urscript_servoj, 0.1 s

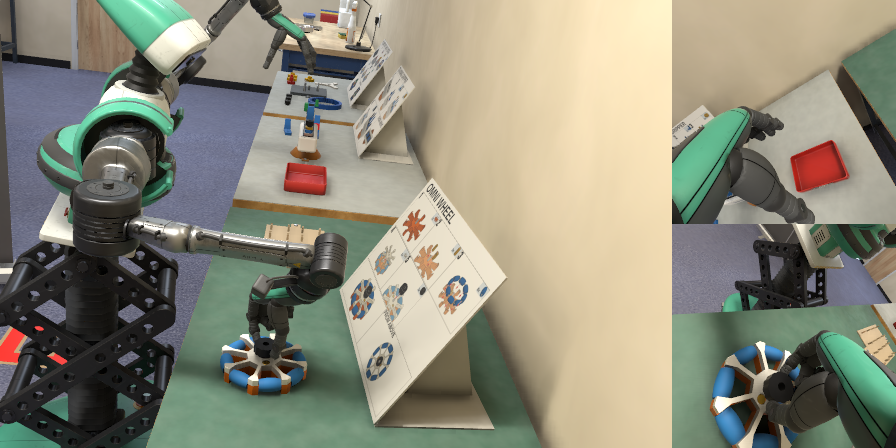R joints 102 96 -93 84 119 -113 -127, 310 -531 52, 0 1 -100, -50 87 0, 21, tips 15 22 124, 15 72 125, 6 44 74, -10 40 66, -22 39 59. L joints 121 76 -58 111 92 -106 35, 420 328 348, 0 0 -100, -100 0 0, 96, tips 15 12 123, 21 -106 124, 4 -106 125, -13 -107 122, -28 -104 102. Torso joints 192. Base. Camera 171 -1469 663, 22 90 -38, 97 -18 13
servoj([1.7857, 1.6804, -1.6190, 1.4594, 2.0767, -1.9714, -2.2180]) # right
rq_move(200) # right
set_thumb([0.015, 0.022, 0.124]) # right
set_index([0.015, 0.072, 0.125]) # right
set_middle([0.006, 0.044, 0.074]) # right
set_ring([-0.010, 0.040, 0.066]) # right
set_little([-0.022, 0.039, 0.059]) # right
servoj([2.1070, 1.3186, -1.0065, 1.9380, 1.6002, -1.8527, 0.6032]) # left
rq_move(0) # left
set_thumb([0.015, 0.012, 0.123]) # left
set_index([0.021, -0.106, 0.124]) # left
set_middle([0.004, -0.106, 0.125]) # left
set_ring([-0.013, -0.107, 0.122]) # left
set_little([-0.028, -0.104, 0.102]) # left
set_torso([0.192])
set_base([0.000, 0.000, 0.0000])

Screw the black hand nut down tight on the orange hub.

servoj([1.7815, 1.6870, -1.6221, 1.4580, 2.0871, -1.9522, -2.1964]) # right
rq_move(241) # right
set_thumb([0.016, 0.030, 0.123]) # right
set_index([0.016, 0.065, 0.124]) # right
set_middle([0.006, 0.044, 0.073]) # right
set_ring([-0.010, 0.040, 0.065]) # right
set_little([-0.021, 0.039, 0.059]) # right
